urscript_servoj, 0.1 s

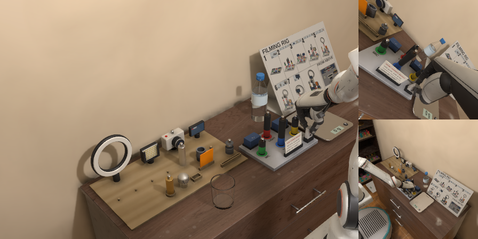R joints 49 10 122 53 29 -110, 490 -356 877, 4 -19 -98, 100 -2 5, 0, tips 22 52 176, 23 80 178, 9 64 89, -15 61 80, -31 59 72. Torso joints 442. Base. Camera -320 829 1862, 67 -49 -55, -62 -78 -7
servoj([0.8504, 0.1716, 2.1246, 0.9336, 0.5019, -1.9157])
rq_move(255)
set_thumb([0.022, 0.052, 0.176])
set_index([0.023, 0.080, 0.178])
set_middle([0.009, 0.064, 0.089])
set_ring([-0.015, 0.061, 0.080])
set_little([-0.031, 0.059, 0.072])
set_torso([0.442])
set_base([0.000, 0.000, 0.0000])

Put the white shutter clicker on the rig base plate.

set_thumb([0.022, 0.051, 0.176])
set_index([0.022, 0.081, 0.178])
set_ring([-0.014, 0.061, 0.079])
set_little([-0.030, 0.059, 0.073])
